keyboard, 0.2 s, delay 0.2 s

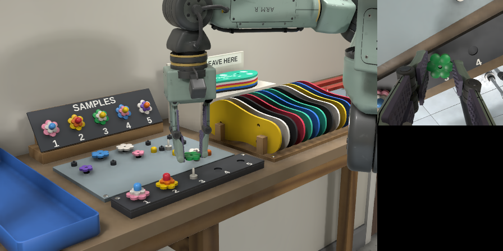R -4 299 841, 0 100 1, 98 0 18, 31. Base. Camera 357, -1 29 96, 100 3 0

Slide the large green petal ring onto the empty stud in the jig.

> f1 s3 x6
